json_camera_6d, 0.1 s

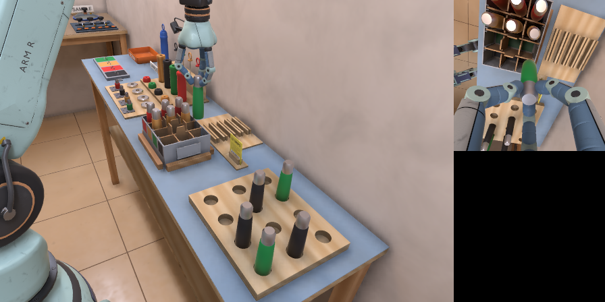R -76 -190 822, -4 82 57, 96 -12 24, 18, tips 0 -17 145, 14 8 146, -15 8 146. Base. Camera 518, 5 -82 -57
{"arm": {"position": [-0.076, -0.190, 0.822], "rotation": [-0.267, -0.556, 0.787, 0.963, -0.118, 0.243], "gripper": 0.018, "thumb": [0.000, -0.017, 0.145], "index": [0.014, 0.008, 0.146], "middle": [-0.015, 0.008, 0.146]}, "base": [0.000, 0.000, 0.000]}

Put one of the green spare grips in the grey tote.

{"arm": {"position": [-0.094, -0.193, 0.838], "rotation": [-0.267, -0.560, 0.784, 0.962, -0.115, 0.246], "gripper": 0.004, "thumb": [0.000, 0.000, 0.136], "index": [-0.008, -0.005, 0.131], "middle": [0.007, -0.004, 0.132]}, "base": [0.000, 0.000, 0.000]}
